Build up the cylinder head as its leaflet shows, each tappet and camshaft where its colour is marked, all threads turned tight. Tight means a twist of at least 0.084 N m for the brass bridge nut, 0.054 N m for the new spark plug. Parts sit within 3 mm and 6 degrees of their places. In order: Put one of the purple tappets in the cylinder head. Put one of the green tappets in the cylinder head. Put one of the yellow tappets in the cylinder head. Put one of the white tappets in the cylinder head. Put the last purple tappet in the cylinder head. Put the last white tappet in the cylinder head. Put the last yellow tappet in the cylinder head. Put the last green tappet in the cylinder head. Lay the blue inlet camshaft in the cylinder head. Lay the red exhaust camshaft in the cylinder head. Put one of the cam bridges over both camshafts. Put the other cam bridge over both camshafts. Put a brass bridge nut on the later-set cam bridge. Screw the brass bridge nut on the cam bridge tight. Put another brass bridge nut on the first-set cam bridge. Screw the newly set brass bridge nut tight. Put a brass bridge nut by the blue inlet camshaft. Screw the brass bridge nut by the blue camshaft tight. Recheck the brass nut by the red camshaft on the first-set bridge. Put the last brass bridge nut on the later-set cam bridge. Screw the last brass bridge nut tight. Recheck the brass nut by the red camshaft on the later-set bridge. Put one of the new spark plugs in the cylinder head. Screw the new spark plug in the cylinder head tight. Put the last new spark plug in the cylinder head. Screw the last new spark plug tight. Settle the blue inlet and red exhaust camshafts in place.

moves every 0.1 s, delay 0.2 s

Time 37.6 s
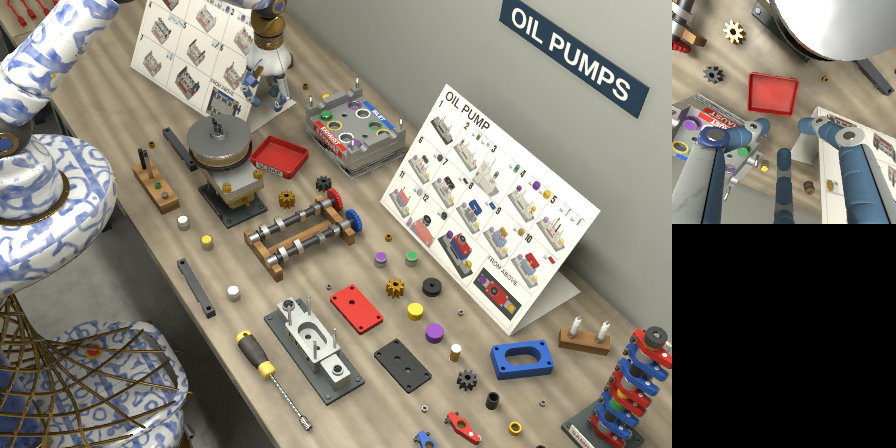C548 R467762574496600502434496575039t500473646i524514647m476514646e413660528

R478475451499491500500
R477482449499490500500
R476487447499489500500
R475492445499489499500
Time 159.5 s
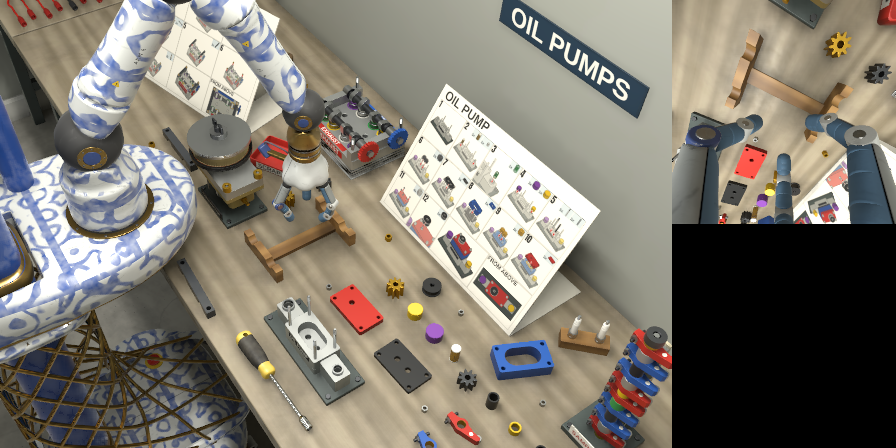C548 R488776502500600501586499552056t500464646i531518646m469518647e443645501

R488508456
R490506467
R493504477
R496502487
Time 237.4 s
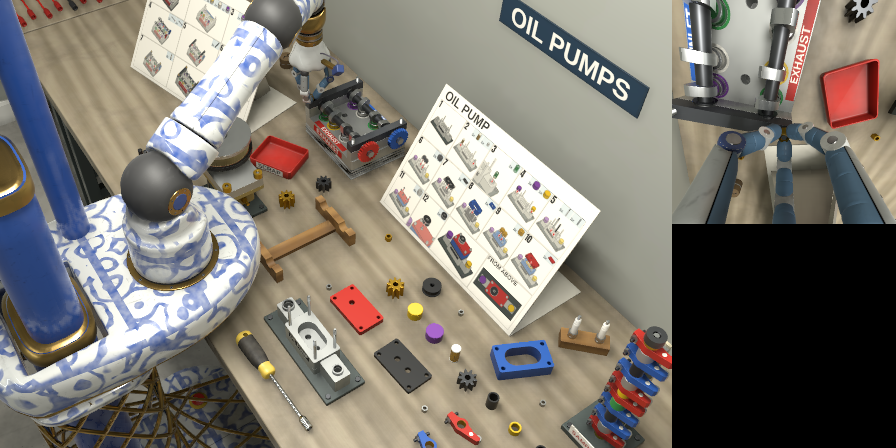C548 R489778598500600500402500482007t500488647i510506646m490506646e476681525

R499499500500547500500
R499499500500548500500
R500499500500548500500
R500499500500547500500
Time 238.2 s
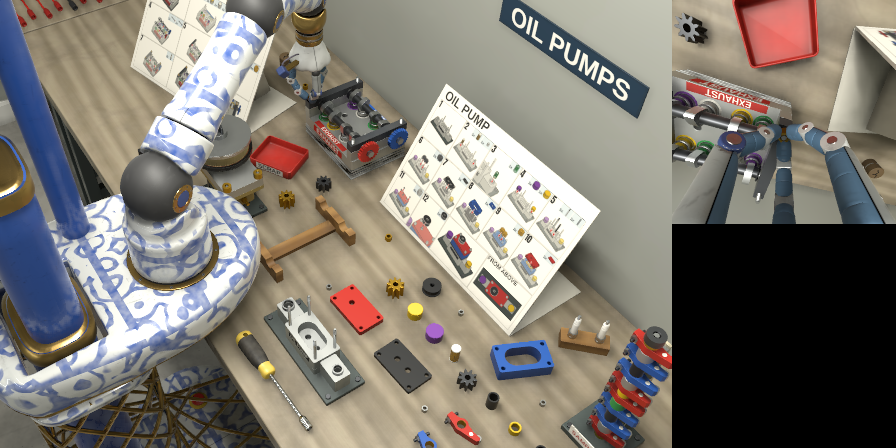C548 R489778598500600500471500596007t500488647i510506646m490506646e467678528

R500499500500513500500
R500499500500504500500t500509495i489493493m509493494
hold
hold
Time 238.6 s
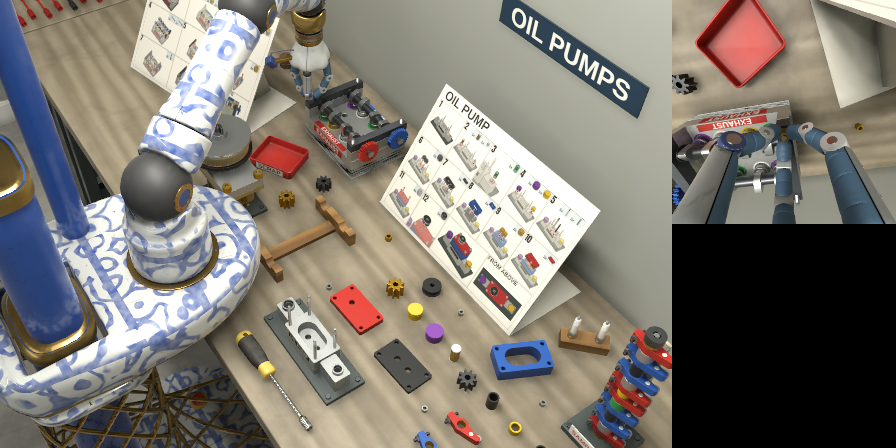C548 R489778598500600500512500599007t500488647i510506646m490506646e465678529

R500499500500499500500t500505498i494497497m505497497
R500499499500496500500t500501500i499500500m501500500
R500499499500489500500t500499500i501501500m499501500
R500499500500481500500t500499500i501501500m499501500
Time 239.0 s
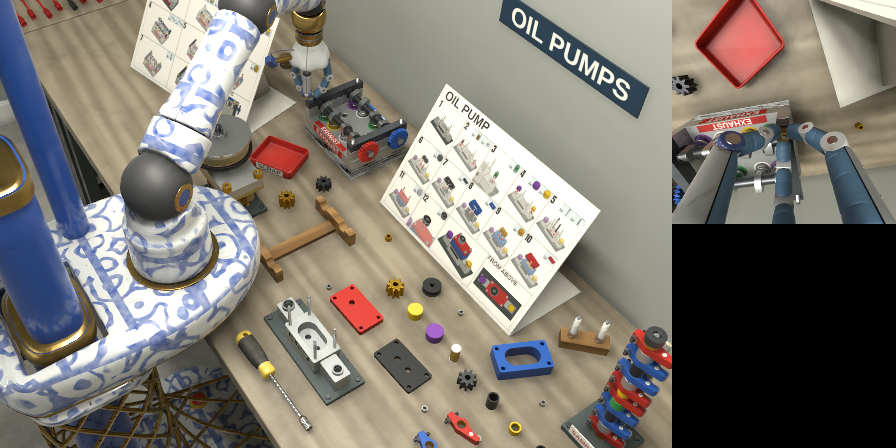C548 R489778598500600500512500599008t500487647i510506646m489506646e465678529

R500499500500471500500t500498499i502500499m499501499
R500498499500462500500t500498499i502501499m498501499
R500498499500458500500t500496500i503501500m497502500
R500499500500458500500t500497500i503501500m497502500
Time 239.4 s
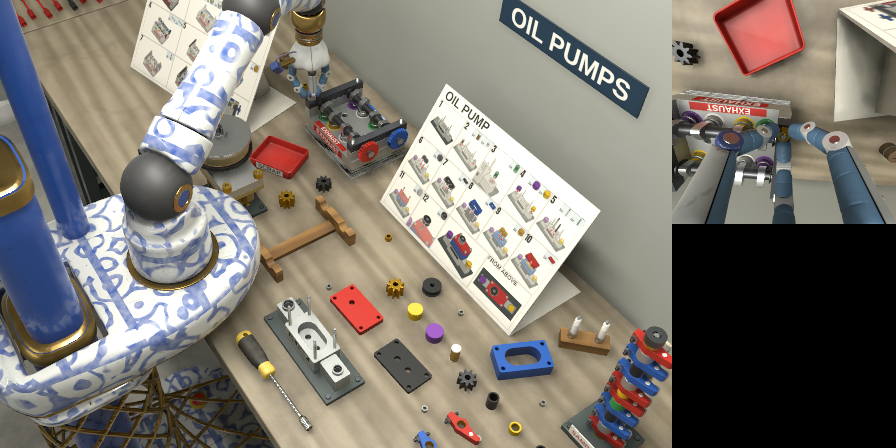C548 R489778598501600500476500597013t500485647i512507647m487507646e467678529

R500501500500464501500m499501500
R500502500500472500500i502501500
R500501500500481500500m500500501
R500500500500490500500
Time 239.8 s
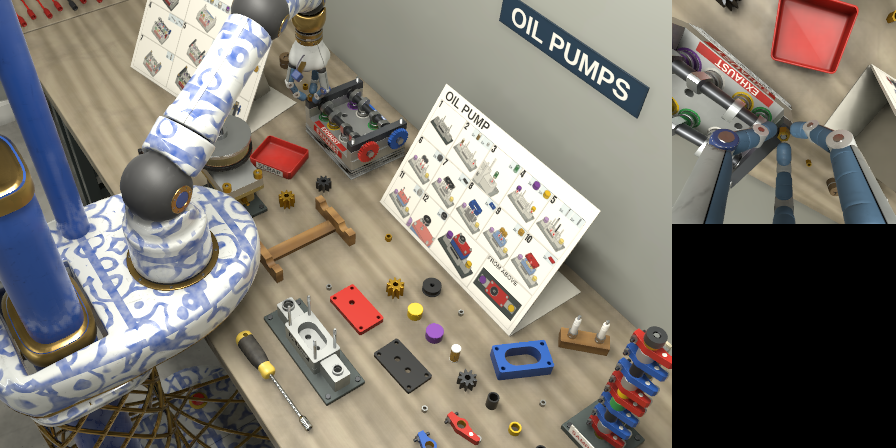C548 R489778598500600500426500568019t500482647i515508646m485509646e471678527

R500500500500496500500
hold
hold
R500500500500500500500t500502500i498499500m503498500
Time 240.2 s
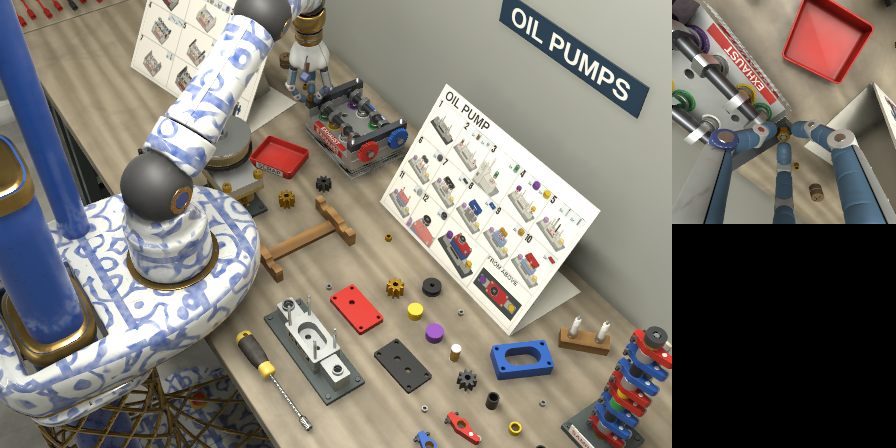C548 R489778598500600500417500556020t500482646i516509646m484509647e472679527

R500500500500499500500t500505500i496498500m505497500
R500500500500498500500
Rt500505500i496498500m505497499
Rt500499500i496498500m500500499
Rt500499500i496498500m500500499
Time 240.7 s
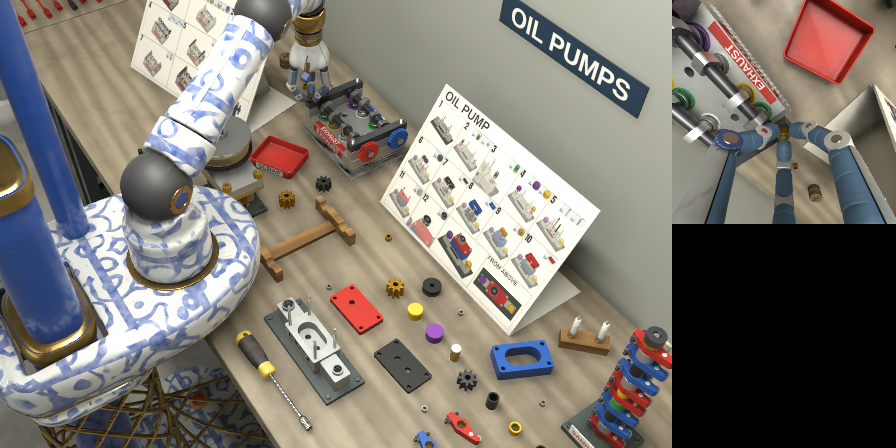C548 R489778598500600500416500555013t500486647i513507646m488507647e472679527

R499500499500501500500t500502500i499500500m502498499
R500500500500502500500t500511495i489494493m513492493
R500500500500502500500t500517492i483490488m520489488
R500500500500504500500t500518490i480488485m522488485
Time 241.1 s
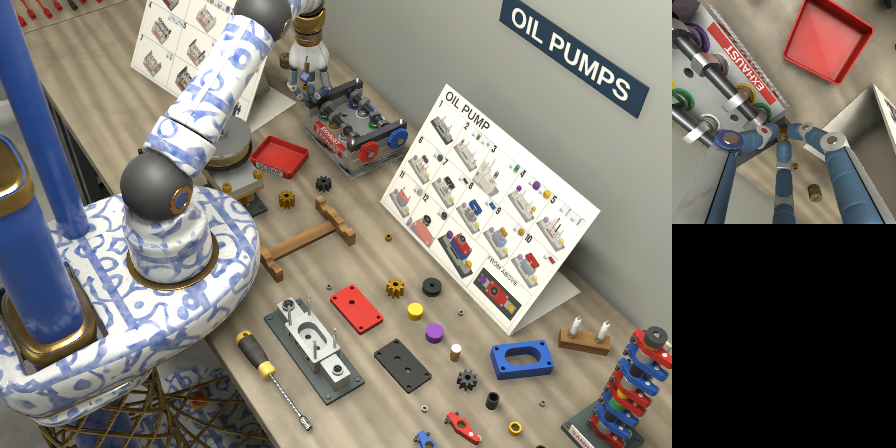C548 R488778598500600500417500555011t500486647i511506647m488507647e472679527

R500499500500513500500t500518490i480488485m522487485
R500499500500522500500
R500499500500527500500i480489486
R500499500500529500500
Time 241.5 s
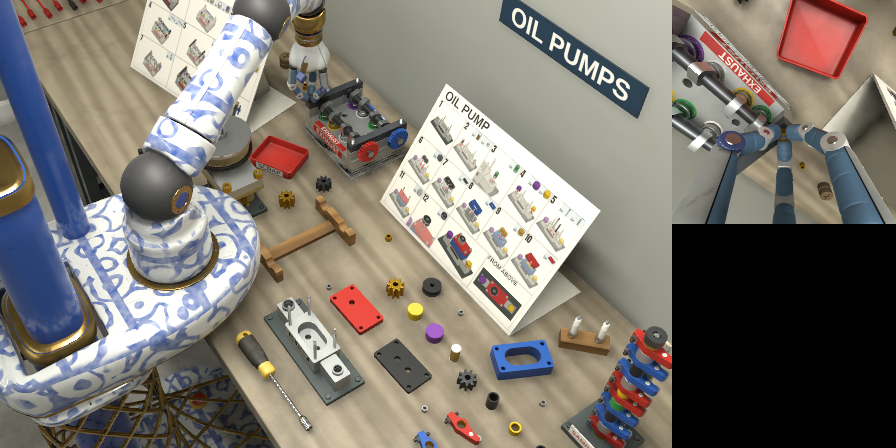C548 R489778598500600500426500567007t500488646i510505646m490506646e471679527

R500499500500533500500t500519489i478488484m522486484
R500499499500537500500t500521487i476487482m525485481
R500499499500535500500t500523486i473485479m527483478
R500499500500531500500t500524484i472485477m529482476
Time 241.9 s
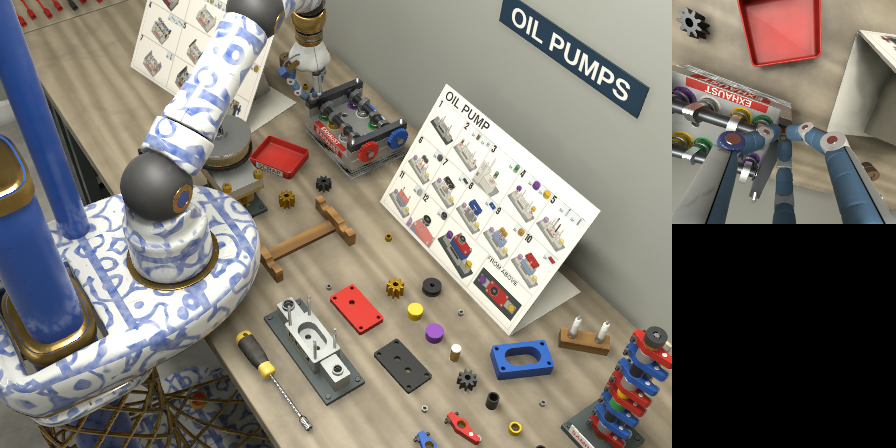C548 R489778598500600500466500594007t500488646i510505646m490506646e468678528

R499499500500527500500t500523485
R499498500500524499500t500519489i478488484m523485483
R500498500500521499500t500518490i478488485m522486484
R500498500501518500500t500517491i480489486m521486485
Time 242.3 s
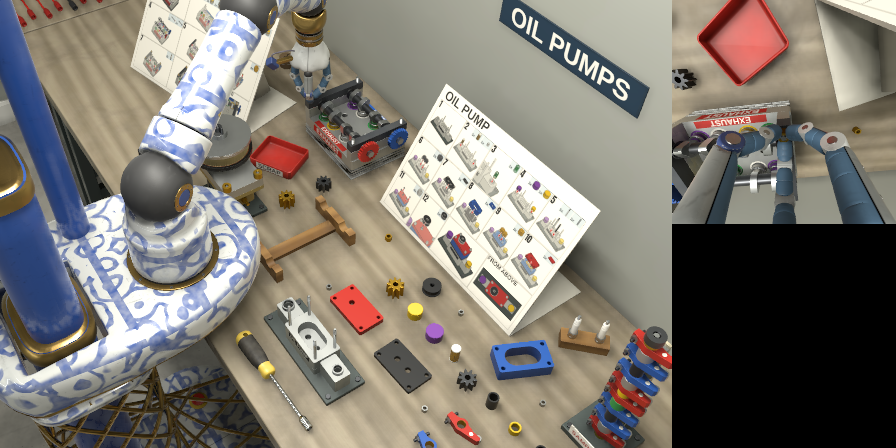C548 R489778598500600500511500599006t500489646i509506646m491506646e465678529

R500499500501516500500
R500499500500514500500
R499499500500512500500
R499499500500511500500
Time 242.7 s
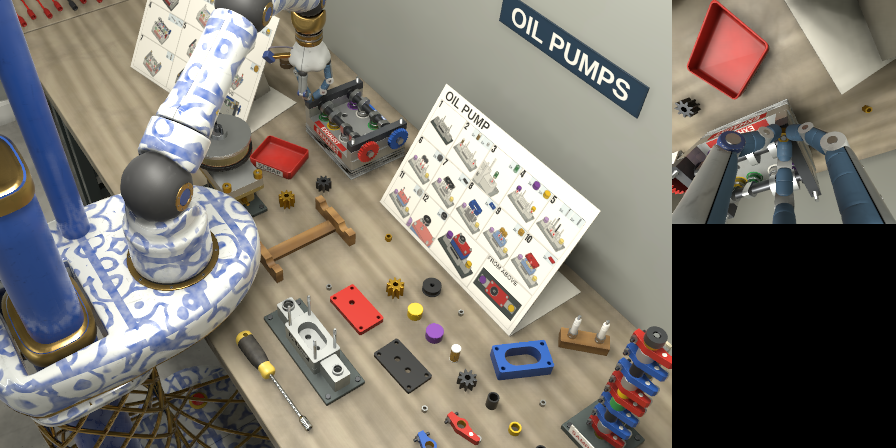C548 R489778598501600501538499593007t500488646i510505646m490506646e463677530

R499499500500509500500t500518489i478489485m523486483
R500499500500507500500t500521487i475487482m525484480
Rt500523486i473486479m528482477
Rt501522487i474487481m526483479
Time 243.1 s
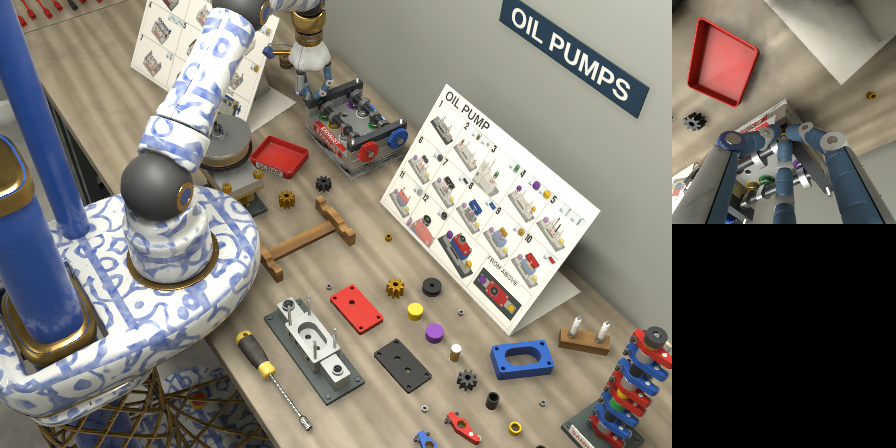C548 R489778598501600500552500586007t500488646i510505646m491507646e462677530

Rt501518489i478489485m522485483
Rt501520487i475488482m525483480
Rt500517490i480490486m520486485
Rt500506497i493496496m507495496
Rt500499500i501500500m499500500
Rt500499500i501501500m499501500
Rt500499500i501501500m499501500
Rt500498500i501501500m499501500
Rt500495500i504503500m496502500
Rt500495499i504503500m495502499
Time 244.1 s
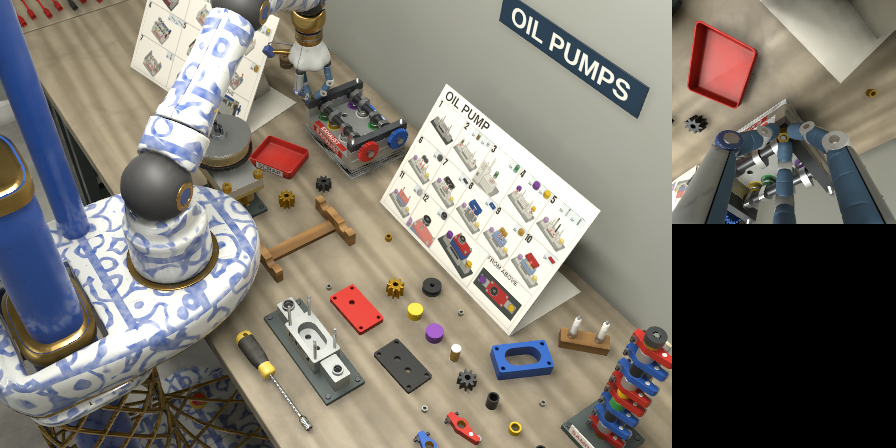C548 R489778598501600500553499585012t500486647i512506646m488508647e462677531

Rt500497500m496501500
Ri502501500
hold
hold
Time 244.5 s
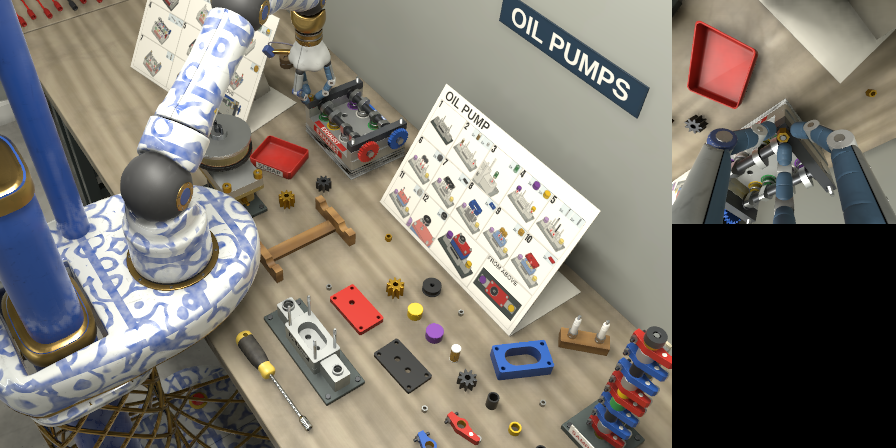C548 R489778598501600500553499585021t500481647i516509646m484510646e462677531

Rm501499500
R500499499500497500500
R500499499500490500500
R500499500500481500500t500501500
R500499500500469500500
R500498500500459500500
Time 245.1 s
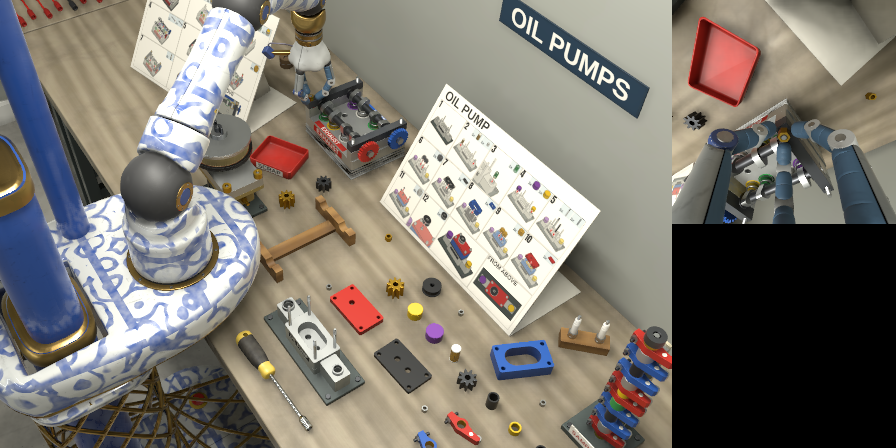C548 R489778598501600500547499588021t500481647i516509646m484509647e463677530

R500498500500454500500
R500500500500454500500
R500501499500461501500
R500501500500471501500
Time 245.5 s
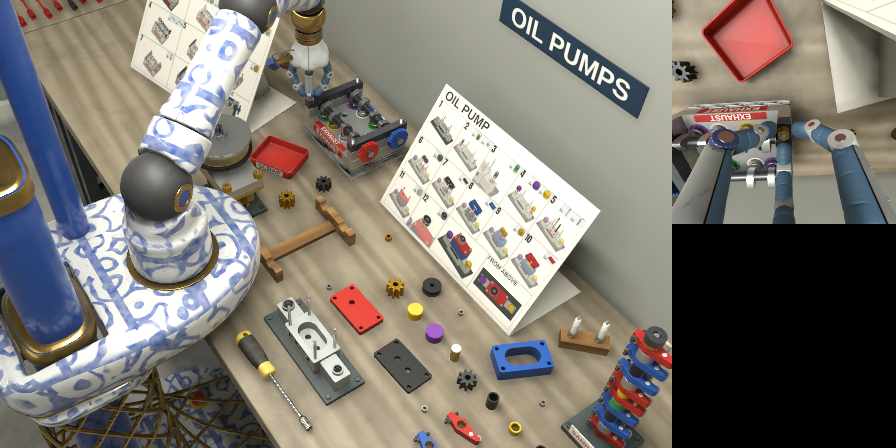C548 R489777598501600501491500600020t500482647i516509646m485509647e466677529

R500501500500482500500
R499500500500490500500
R500500499500496500500
hold
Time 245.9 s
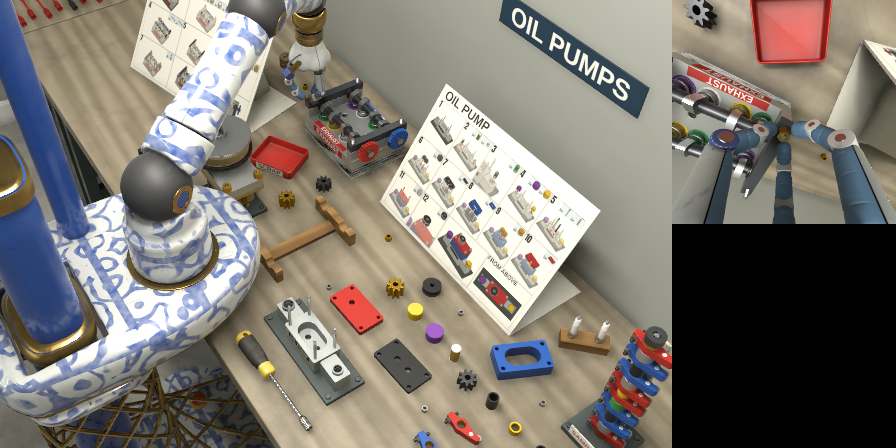C548 R489778598500600501447500585020t500482647i516509646m485509647e469678528

hold
hold
Rt500505500i497498500m504498500
R500499501500499500500
Rt500505500i497498500m504498500
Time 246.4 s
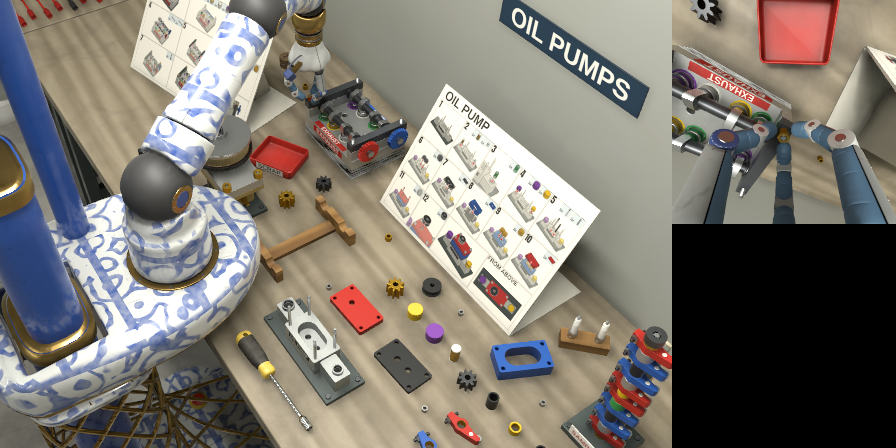C548 R489778598500600501444500583020t500482647i516509646m485509647e470678527

R500500500t500505500i496498500m504497500
Rt500500499m504497500
R500500500500501500500i496498501m500499500
Rt500502499i499500500m502499499
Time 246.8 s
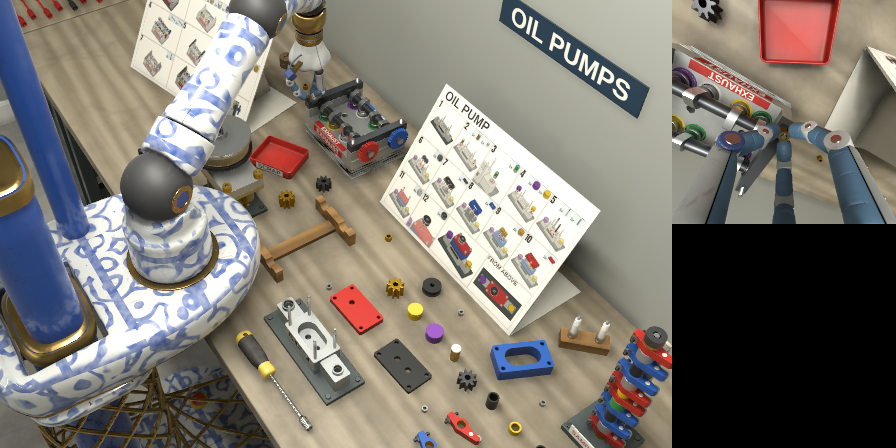C548 R489778598500600501443500582011t500487647i512507646m489507647e470678527

R500500500500501500500t500513495i489494493m513493492
R500500499500502500500t500521489i479488484m524487483
R500500500500502500500i479487484
R499499500500503500500t500518490i480487485m522486484
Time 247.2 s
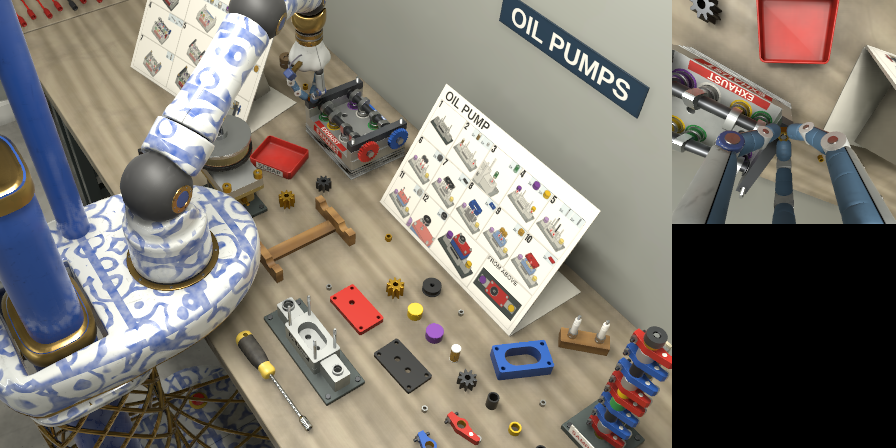C548 R489778598500600501445500583008t500488647i510506646m490506647e469678528

R499499500500504500500
R500499500500509500500t500520489i478486483m524485482
R500499500500515500500t500523487i475485480m527483479
R499499500500516500500t500518490i480488486m521486485
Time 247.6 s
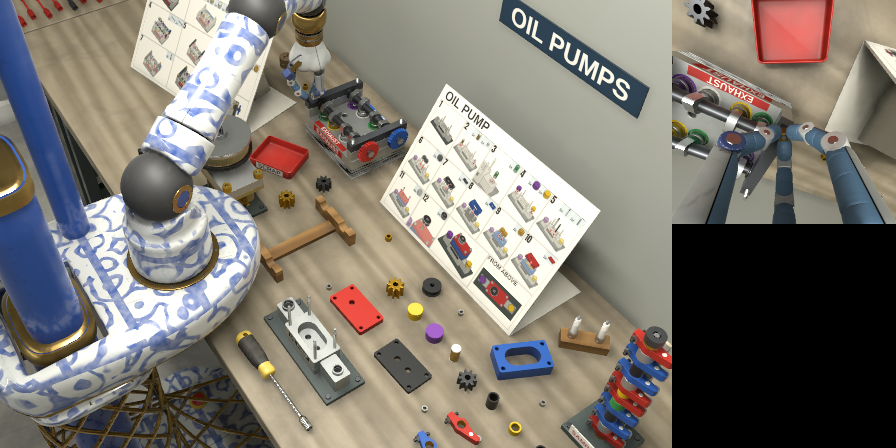C548 R489778598500600500450500587007t500489646i510506646m491506646e469678528

R499499500500515500500i479489485m520485485
R499499500500513500500t500520488i475489483m522483483
R499499500500511500500t500523486i472488480m524481480
R499499500500509500500t500525484i470486476m527480476
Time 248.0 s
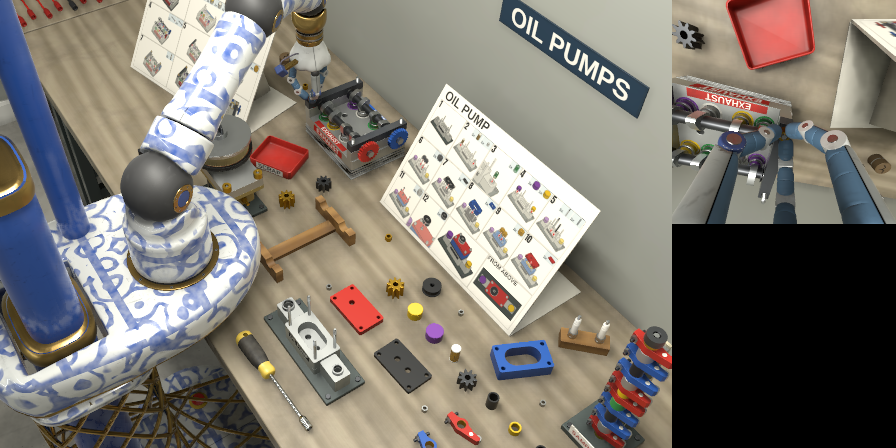C548 R489778598500600500471500596007t500488647i511504646m492507646e468678528

R499499500500507500500
R499499500500504500500
Rm527480476
hold
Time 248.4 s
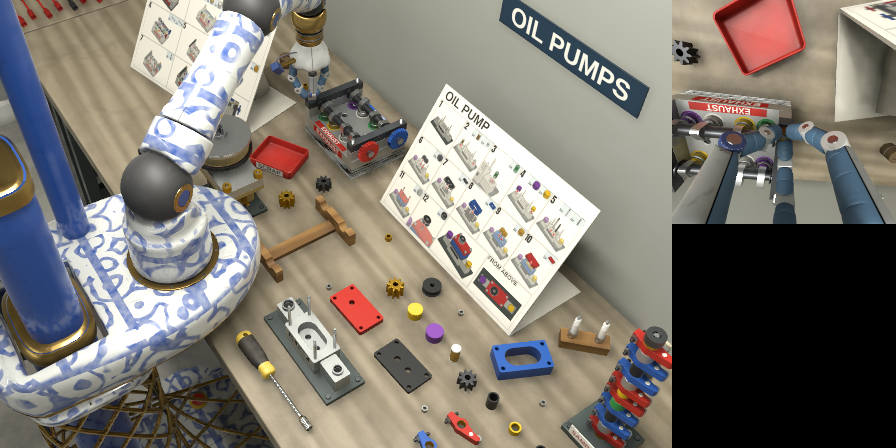C548 R489778598500600500484500599006t500489646i511505646m492507646e467678529

hold
Rt500513493i484492490m515489490
Rt500501500i499500500m501500500
Rt500499500i501500500m499500500
Rt500499500i501501500m499501500
Rt500498499i501501499m499501499
Rt500498499i502501499m498501499
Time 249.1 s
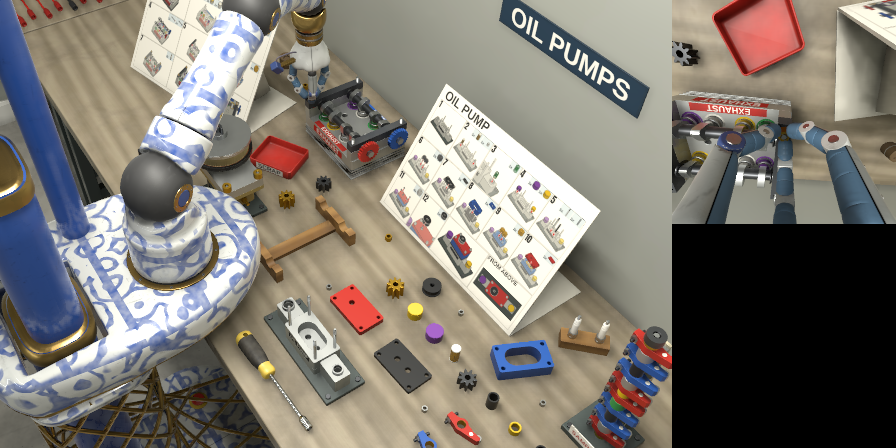C548 R489778598500600500484500599010t500487647i512506646m490508647e467678529

Rt500495499i505503500m495502499
Rt500495500i504503501m494502500
Rt500497500m496501500
hold
hold
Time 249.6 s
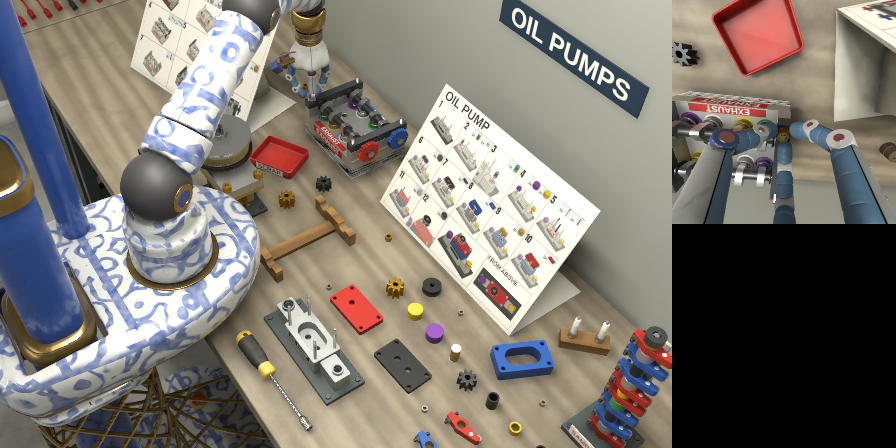C548 R488778598500600500484500599019t500482646i516508646m486509646e467678529

hold
R500500500500499500500t500501499i498499499m501499499
R500500500500498500500t500505498i493497497m506496497
R500500499500494500500t500501500i498499500m501499500
R500500499500491500500t500504499i494497498m505497498
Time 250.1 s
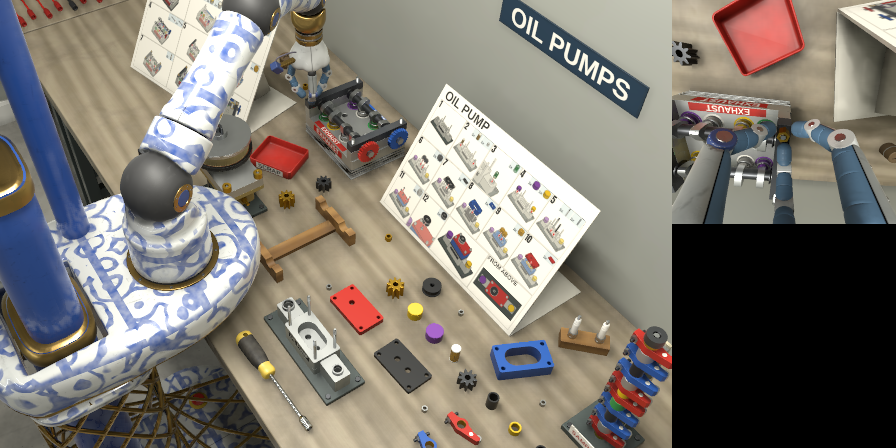C548 R489778598500600500483500599020t500481646i516509646m484509646e467678529

R500499500500491500500t500507497i491495495m509495496
R500499500500493500500t500498501i503502501m497501502
Ri506503503m495503503
R501500499500499500500t500495503i507504503m494504503
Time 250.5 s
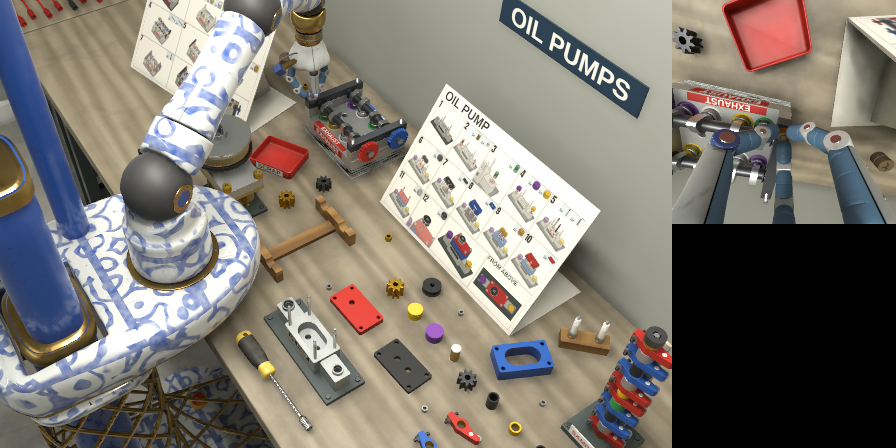C548 R488778598500600500471500596009t500486644i510506644m489506644e467678528

Rt500498501m497502501
R500500500i501501500
Rm500500499
Rm501500500
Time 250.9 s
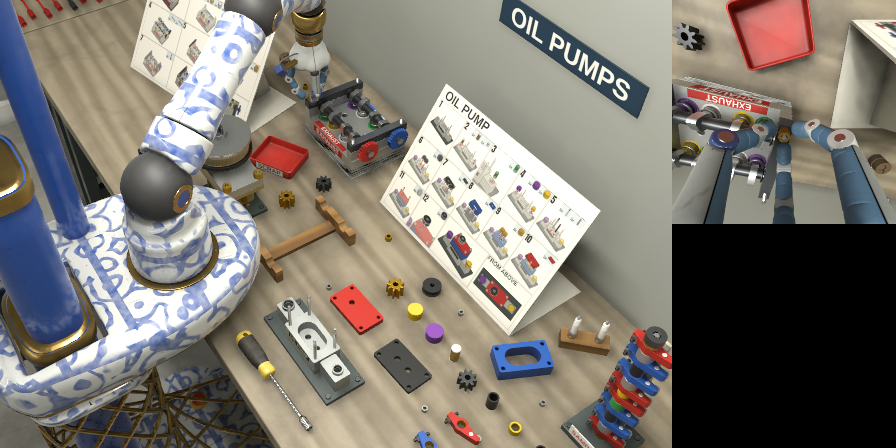C548 R489778598500600500469500595021t500481647i517510647m484509647e468678528

Rt500503500i497498500m503498500
Rt500505500i496497500m504498500
R500499500t500505500i496497500m504497500
Rt500505500i495497500m504497500
Rt500505500i495497500m504498500
